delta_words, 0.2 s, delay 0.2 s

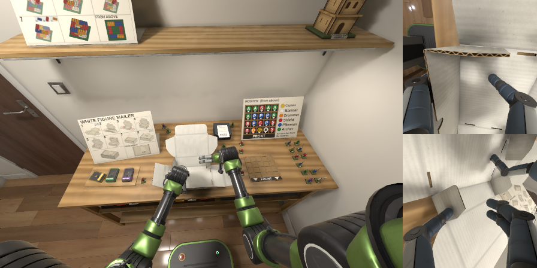R 25 804 470, -69 68 26, -72 -60 -34, 61, tips 0 -40 145, 12 38 147, -12 38 146. L -105 871 346, 1 100 -9, -6 9 99, 62, tips 0 43 145, 12 -36 146, -12 -36 147. Base. Head -5 50. Camera 894, 0 76 64, 100 0 0

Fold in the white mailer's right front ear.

R left 33 down 20 away 13 tipaway 0 close 3t500503500i500500500m500500500 L left 1 down 9 near 6 tipnear 3 close 38t500483498i500514499m500515499 B500500500
